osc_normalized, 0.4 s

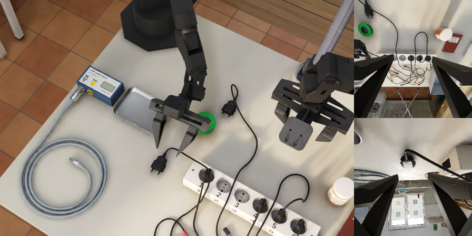R 394 -196 53, 78 13 -62, -17 99 0, 51. L 281 58 258, 4 3 -100, -3 100 3, 66. Camera 772 89 1128, -38 -26 -89, -56 83 0

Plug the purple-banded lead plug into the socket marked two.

[0.044, -0.038, -0.170, 0.008, 0.021, -0.017, -0.55, 0.000, 0.000, 0.000, 0.000, 0.000, 0.000, -1.00]
